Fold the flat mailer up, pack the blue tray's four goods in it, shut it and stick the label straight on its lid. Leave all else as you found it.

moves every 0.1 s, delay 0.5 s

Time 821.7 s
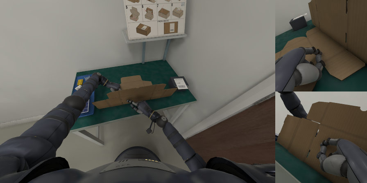C552 R492647330430557543460419542000t533578594i529610621m505540564r490538559l478537555e577631234 L461656360524592469403523493000t532422594i529390621m506460564r490462558l478463555e426595303 E500552

R502497488499502502500 L499490493496495493500
R503496481499502503500 L501480485494495490500
R503495479500503503500 L506473476492496489500i502497499
R504496480501503503500 L509470470492498490500i504492498
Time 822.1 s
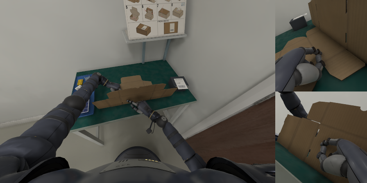C552 R492647330430557543460419542000t533578594i529610621m505540564r490538559l478537555e576631234 L461656360524592469403523493000t532422594i529390621m506460564r490462558l478463555e426595303 E500552

R504497480501502502500i500499500 L510468467493500492500i504491497
R504497481501502501500 L509474465494501495500
R505497481501502501500e499494477 L508485464493500500500i501497499
R506498481 L508498465493500504500
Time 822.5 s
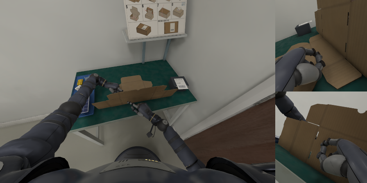C552 R493646324429555544464418545000t533578594i528610621m505540564r490538559l478537555e577631227 L463650355536586465407533486000t532422594i524400624m506460564r490462558l478463555e421600297 E500552

R506499480502501500500 L507508468494500506500e487508478
R507502477502500499500 L506513474496499507500
R508507472501498497500 L504512480498498507500
R509512471500498496500 L503510485500498507500
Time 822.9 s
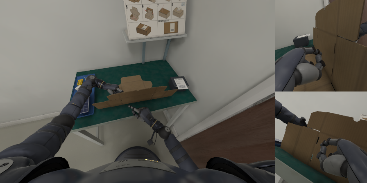C552 R495644315430553548468417545000t533578594i528609621m505540564r490538559l478537555e574629216 L467638341544579457410540482000t532422594i528391621m506460564r490462558l478463555e412609285 E500552

R510516474499499496500 L503508488501498506500
R509518478499499495500 L502508490502498505500
R507520481498500494500e505491487 L502509491503499505500
R506522483497501494500e504493489 L502510491503500504500
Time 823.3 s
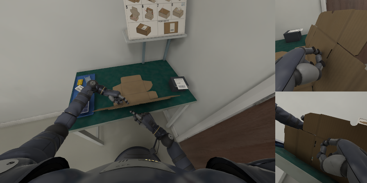C552 R498644306430552549467416543000t533578594i528609621m505540564r490538559l478537555e573626206 L470642328537579452407530478000t532422594i529390621m506460564r490462558l478463555e407613275 E500552

R505524485496502494500 L502510492504500504500
R504526486494503495500 L501511493504500504500
R503528485492504496500 L501511495505500503500
R503529484490505496500 L501512496505500503500
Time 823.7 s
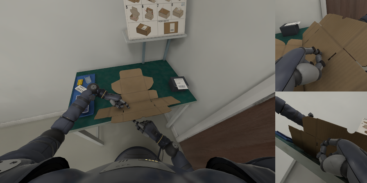C552 R502651295433558547460419543000t533578594i528609621m505540564r490538559l478537555e575621196 L470645323531583454405522476000t532422594i529390621m506460564r490462558l478463555e404615269 E500552

R502529482487506498500 L502511497505500503500
R502522485489506499500 L501510497505500503500
R501511492 L500509498506500503500
L500508499506499502500
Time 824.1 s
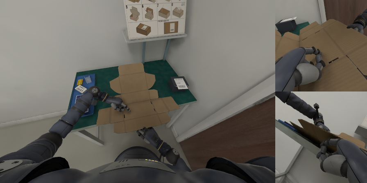C552 R504662288440566545456426550000t533578594i528609621m505540564r490538559l478537555e574618191 L471650320526588459404517477000t532422594i529390621m506460564r490462558l478463555e402615266 E500552

L500508499504498501500
L500508498503498501500
L500507499501499502500i497503501
L501506499
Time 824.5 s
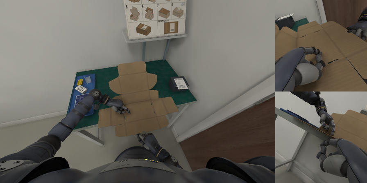C552 R505673282445574539459436565000t533578594i528609621m505540564r490538559l478537555e571616187 L471655319522592466404515478000t532422594i529390621m506460564r490462558l478463555e402616263 E500552

Li496505502
Li495505502
hold
Li495505502
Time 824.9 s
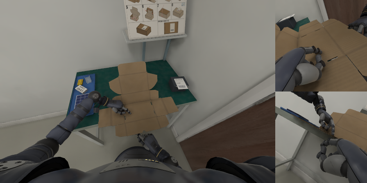C552 R505673282446574539459436564000t533578594i528609621m505540564r490538559l478537555e571616187 L471656319523593473404517477000t532422594i531387620m506460564r490462558l478463555e401617260 E500552

R501499501 Li495505502
Li494505503
Li494506503
hold
Li494507503
R500500501500499501500 Li494508503
R500501503505497505500
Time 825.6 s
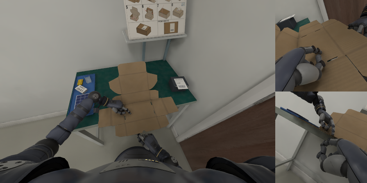C552 R505673282446574539459436564000t533578594i528609621m505540564r490538559l478537555e571616187 L471656319524593473404518477000t532422594i531388620m506460564r490462558l478463555e401617260 E500552

R500502505510495509500e487508508 Li494508503
R499497505508496510500e492507509 Li494508503
R499491504502499508500e498503504 Li494509503
R498487501497502506500e505497497
R498483499495504504500e511493493
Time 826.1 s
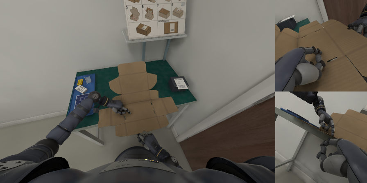C552 R505673282444573539458435563000t533578594i528609621m505540564r490538559l478537555e571616187 L471656319524593473404518477000t532422594i530388621m506460564r490462558l478463555e401617260 E500552

R500479504502502499500e511495495 Li494509503
R501475511511498495500i500501500e507499500
R501473518516497493500e506503506 Li494510503
R500473524517497492500i501503499
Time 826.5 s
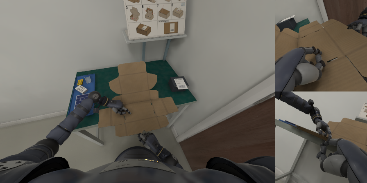C552 R504670284434562543466425556000t533578594i529609621m505540564r490538559l478537555e567618189 L471656319524593473404518478000t532422594i529389621m506460564r490462558l478463555e401617260 E500552

R499475529516497490500i501506498
R499477534515498489500i501507498
R498483539514498488500i501510497
R497490543512498486500i500511497 Li496511503
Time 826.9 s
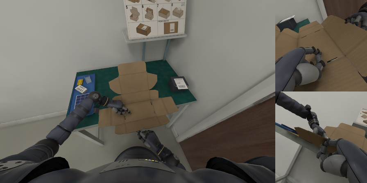C552 R504661286436560548464422551000t533578594i528606623m505540564r490538559l478537555e571617188 L472656319524593473404518477000t532422594i529389621m506460564r490462558l478463555e401617260 E500552

R497499543509498484500i499510497
R498505539507500484500i498509497
R500505525504501490500i498507497
R500503510i497505498 Li497512504
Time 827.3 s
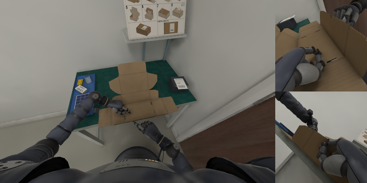C552 R504651299443557559450419529000t533578594i530602624m505540564r490538559l478537555e575621195 L472656319524593473404518477000t532422594i528389621m506460564r490462558l478463555e401617260 E500552

Ri497501499
Ri498498501
Ri498496501
Ri499497501
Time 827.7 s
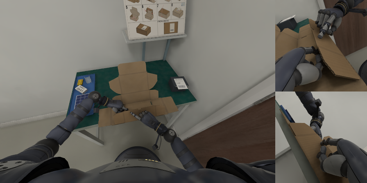C552 R503650315454559566432428517000t533578594i531616619m505540564r490538559l478537555e581626213 L472656319524593473404518477000t532422594i528389621m506460564r490462558l478463555e401617260 E500552

Ri499496501 Li497513504
Ri499495502
R501501501499500499500i499493503
Ri499493503
Ri499492504 Li497514505
Ri499492504
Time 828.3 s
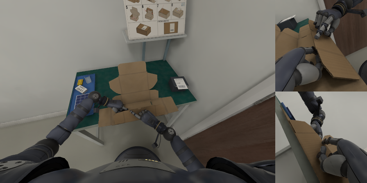C552 R503651316455560566432429517000t533578594i529618617m505540564r490538559l478537555e582627215 L472656319524593473404518477000t532422594i528389621m506460564r490462558l478463555e401617260 E500552

Ri499492504
Ri498490504 Li498513504
Ri498489504 Li498512504
Ri498488504
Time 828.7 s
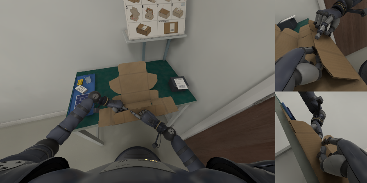C552 R504651316455560566431430517000t533578594i529616618m505540564r490538559l478537555e583627216 L472656319524593473404518477000t532422594i528389621m506460564r490462558l478463555e401617260 E500552

Ri498488504
Ri499488504
Li497511503
hold
